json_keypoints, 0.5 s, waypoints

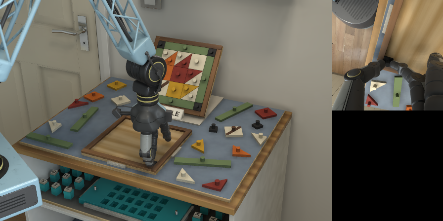R 535 -30 53, 1 0 -100, 71 70 0, 10, tips 0 -18 176, 30 108 170, 0 15 178, -30 108 170. Base. Camera -130 -1101 864, 49 73 -47, 82 -57 -2
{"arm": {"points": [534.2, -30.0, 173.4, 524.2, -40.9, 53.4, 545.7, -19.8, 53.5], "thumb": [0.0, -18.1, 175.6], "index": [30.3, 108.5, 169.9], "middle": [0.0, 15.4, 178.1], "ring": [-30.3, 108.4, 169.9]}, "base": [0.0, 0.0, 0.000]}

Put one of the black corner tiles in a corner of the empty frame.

{"arm": {"points": [534.2, -29.9, 171.3, 521.9, -43.2, 51.3, 548.1, -17.5, 51.4], "thumb": [0.0, -22.2, 175.6], "index": [30.3, 109.9, 169.5], "middle": [0.0, 19.5, 178.6], "ring": [-30.3, 109.9, 169.6]}, "base": [0.1, 0.0, 0.000]}
